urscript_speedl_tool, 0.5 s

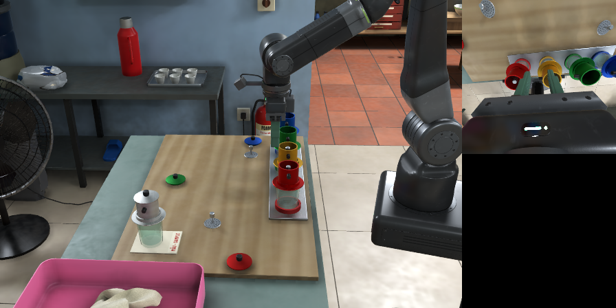R 98 568 1148, 0 100 0, 8 0 100, 35. Base. Camera 748, -1 47 88, 100 2 0

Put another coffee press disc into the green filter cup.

speedl(in_tool([0.169, -0.156, 0.088, 0.00, 0.00, 0.00]), a=5)
rq_move(172)
set_base([0.000, 0.000, 0.000])
